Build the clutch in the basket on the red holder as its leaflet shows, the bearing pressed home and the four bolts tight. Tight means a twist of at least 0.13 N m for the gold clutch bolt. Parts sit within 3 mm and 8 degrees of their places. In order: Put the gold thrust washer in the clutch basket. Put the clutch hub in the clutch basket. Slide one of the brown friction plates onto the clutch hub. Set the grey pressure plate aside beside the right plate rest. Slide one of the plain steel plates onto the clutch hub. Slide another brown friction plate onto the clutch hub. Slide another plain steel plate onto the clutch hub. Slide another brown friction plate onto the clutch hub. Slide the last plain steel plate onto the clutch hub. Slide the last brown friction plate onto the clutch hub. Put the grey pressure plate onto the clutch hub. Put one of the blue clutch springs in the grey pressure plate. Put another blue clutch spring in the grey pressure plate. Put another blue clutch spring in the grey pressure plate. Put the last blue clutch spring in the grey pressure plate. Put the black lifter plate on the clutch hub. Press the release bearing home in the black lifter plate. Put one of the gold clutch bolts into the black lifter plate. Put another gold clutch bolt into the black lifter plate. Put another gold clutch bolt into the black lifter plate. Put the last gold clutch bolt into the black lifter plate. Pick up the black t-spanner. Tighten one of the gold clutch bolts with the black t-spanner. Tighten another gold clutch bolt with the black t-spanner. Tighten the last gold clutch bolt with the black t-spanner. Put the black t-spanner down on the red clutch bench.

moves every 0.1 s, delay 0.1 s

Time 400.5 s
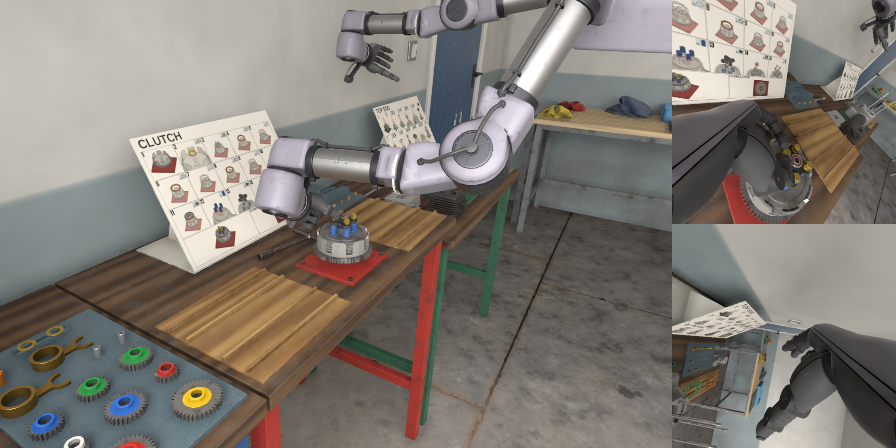C523 R546535645586545525481484597096t515488623i526605624m505606625r484606622l460602603e580489574 L502591480576550541557479420002t516466609i522444610m505455563r488457556l472460551e552541416

L500503500
L500503500
L500503500
L500504500
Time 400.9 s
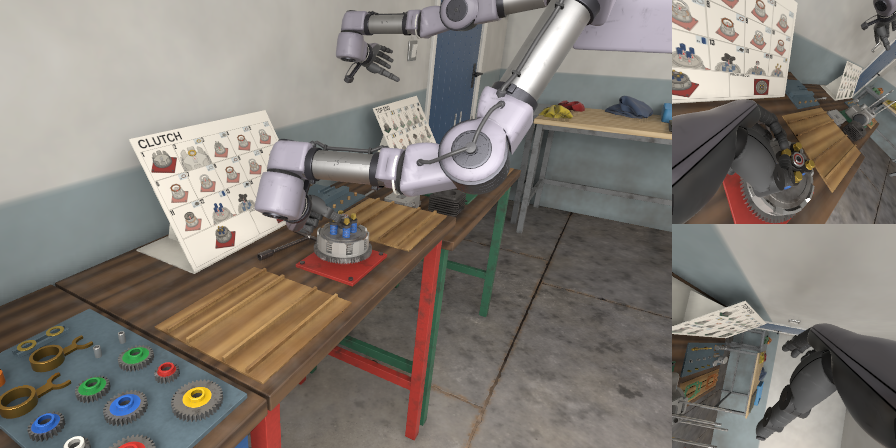C523 R546535645586545525481484597096t515488623i526605624m505606625r484606622l460602603e580489574 L502592480576550541557479420002t516466609i522444610m505455563r488457556l472460551e552541417

L500504500
L500502500
L500501500
hold
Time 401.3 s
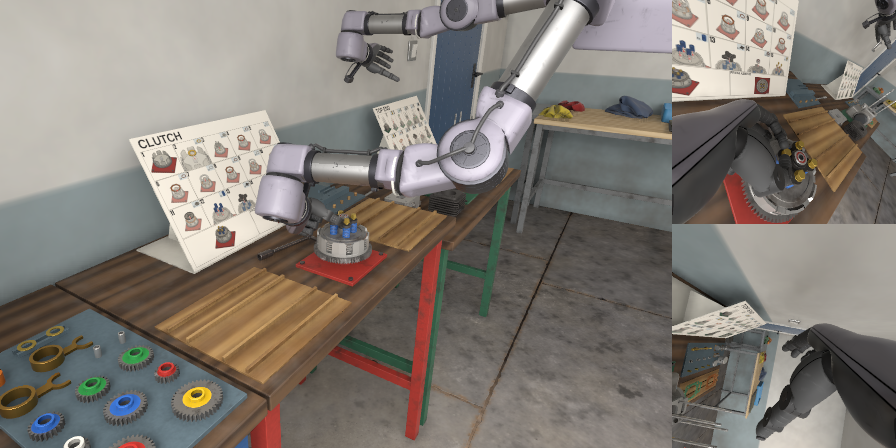C523 R546535645586545525481484597096t515488623i526605624m505606625r484606622l460602603e580489574 L502594480576550541557479420002t516466609i522444610m505455563r488457556l472460551e552542418

L500500500
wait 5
Lt500493496i499506497
Lt500496498i500503498
Lt501500500i500500499
Lt500501500i500499500
Li500499500
Lt500502500i500498500
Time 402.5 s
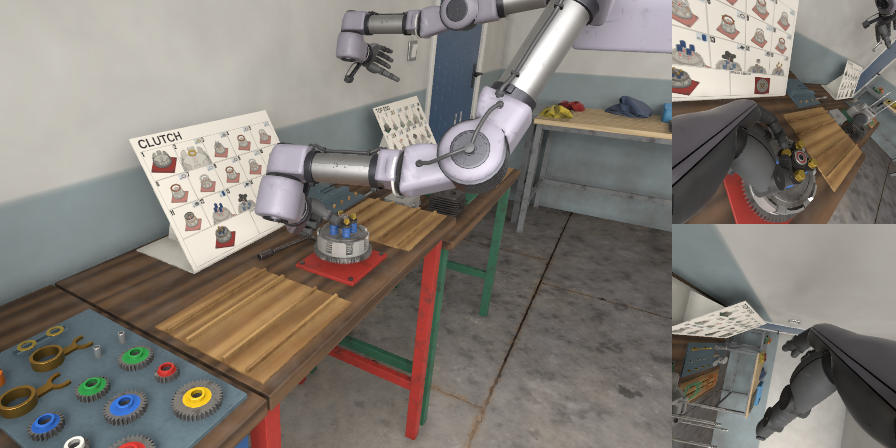C523 R546535645586545525481484597096t515488623i526605624m505606625r484606622l460602603e580489574 L502594480576550541557479420003t516467609i522443610m505455563r488457556l472460551e552542418

Lt500502500i500498500
Lt500504500i500494500m500501503r500501502l500501502
Lt500503500m500500506r500501505l500501504
Lt500501500m500500506r500501505l500501505
Lm500500506r500501505l500501505
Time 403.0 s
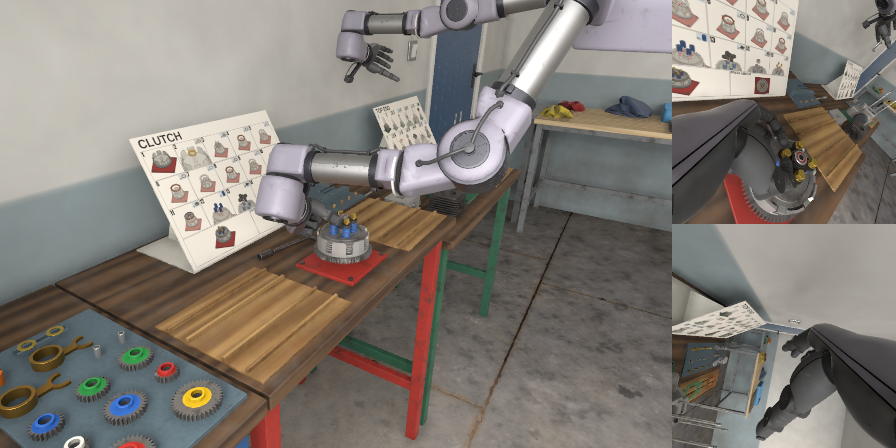C523 R546535645586545525481484597096t515488623i526605624m505606625r484606622l460602603e580489574 L502594480576550541557479420009t516470609i522438610m505456567r488458559l473461554e552542418

Lm500501505r500501505l500501504
Lm500501504r500501504l500501503
Lr500501503
Ll500500501
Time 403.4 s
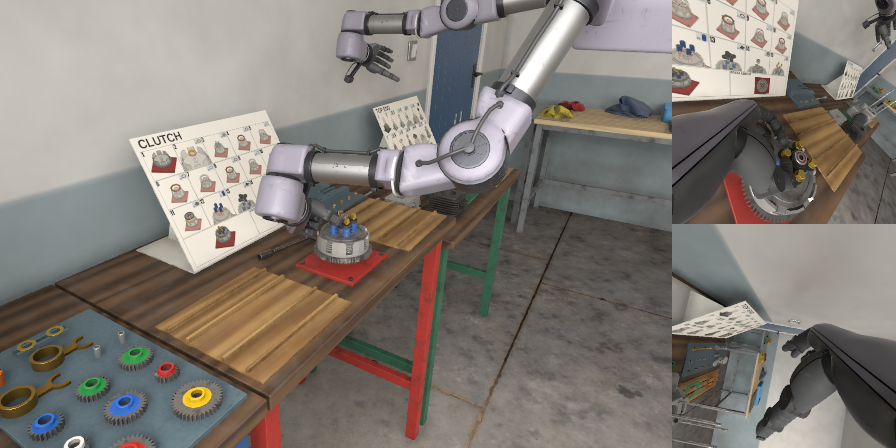C523 R546535645586545525481484597096t515488623i526605624m505606625r484606622l460602603e580489574 L502594480576550541557479420008t516470609i522437610m505457574r489459565l473462559e552542418

hold
L499497500
L497492499
L496487497
L495484497
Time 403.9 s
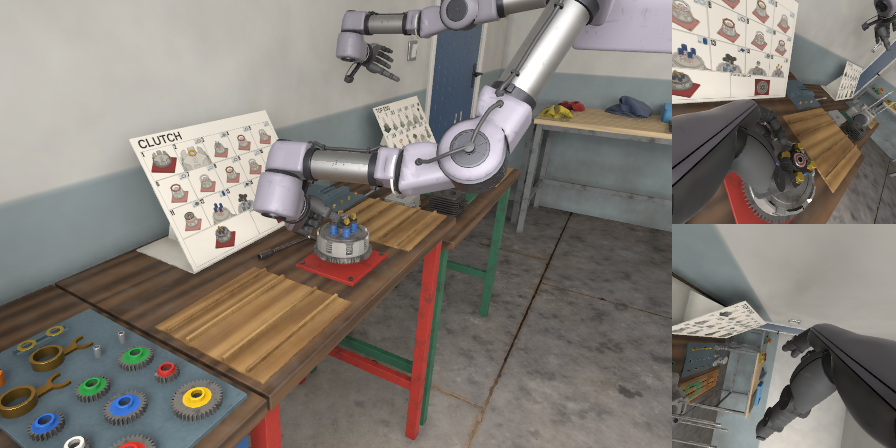C523 R546535645586545525481484597096t515488623i526605624m505606625r484606622l460602603e580489574 L501592480576550541557479420008t516470609i522437610m505457574r489460566l473462559e552541417

L495484497
L495485498
L497489498
hold
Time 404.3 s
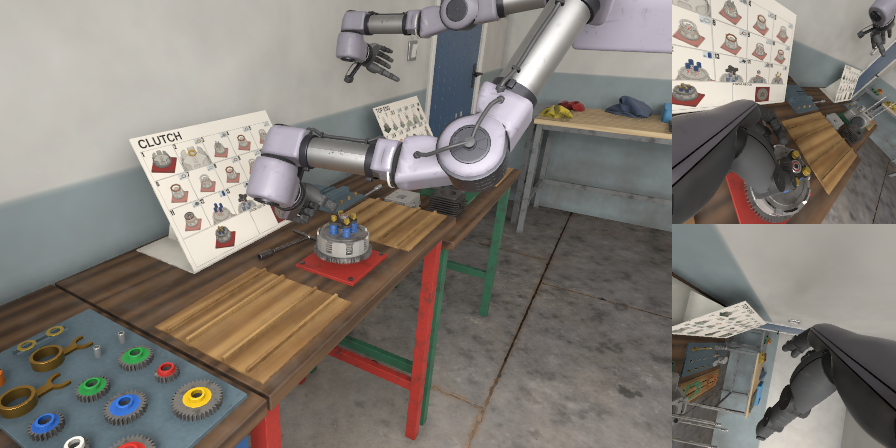C523 R546535645586545525481484597096t515488623i526605624m505606625r484606622l460602603e580489574 L499585479576550541557479420008t516470609i522437610m505457574r489460566l473462559e550539414

hold
hold
hold
R500498500 L500498500
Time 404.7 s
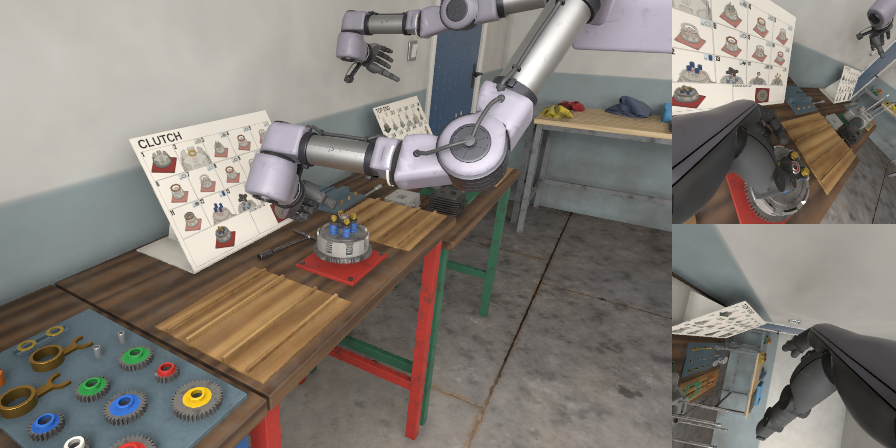C523 R546535645586545525481484597096t515488623i526605624m505606625r484606622l460602603e580489574 L499584478576550541557479420008t516470609i522437610m505457574r489460566l473462559e550539413

R500494500e500494500 L500494500e500494500
R500487500e501490499 L500488500e500487501
R500483500e501484500 L500482500e500481501
R500477500e498471501 L500477500e500479499
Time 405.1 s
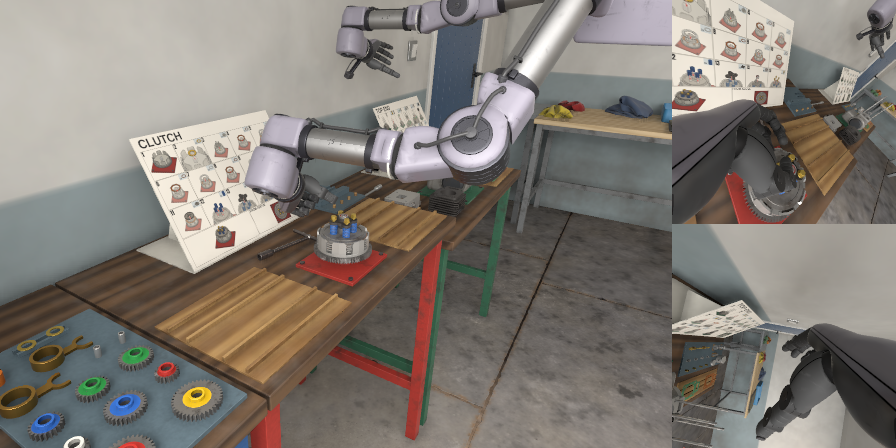C523 R546531645586545525481484597096t515488623i526605624m505606625r484606622l460602603e580487575 L499580478576550541557479420008t516470609i522437610m505457574r489460566l473462559e550536413

R500473500e497461502 L500473500e500478497
R500474500e498467501 L500475500e500478498
R500479500e500478500 L500479500e500479500
R501481500e500482500 L500480500e500480501
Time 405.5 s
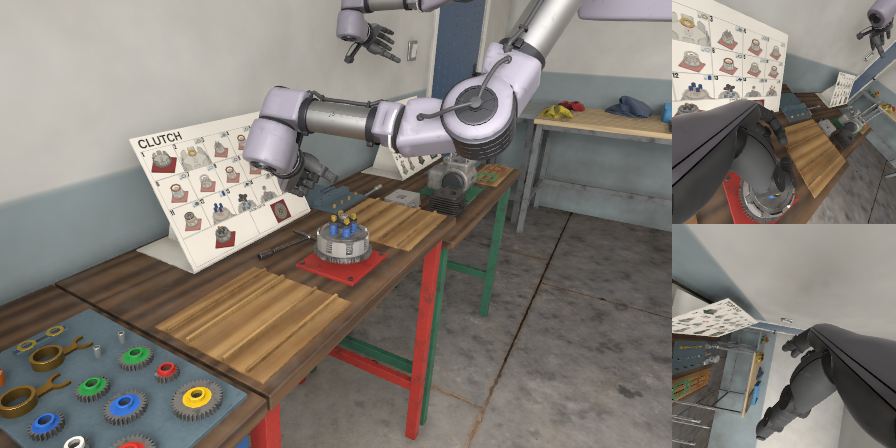C523 R545520645586545525481483597096t515488623i526605624m505606625r484606622l460602603e579473575 L499570478576550541557479420008t516470609i522437610m505457574r489460566l473462559e550527412

R500479500e500479500 L500479500e500479500
R500479500e500478500 L499479500e500479500
R500479499e500478500 L500479500e500479500
R500481500e500482500 L500481500e500480501
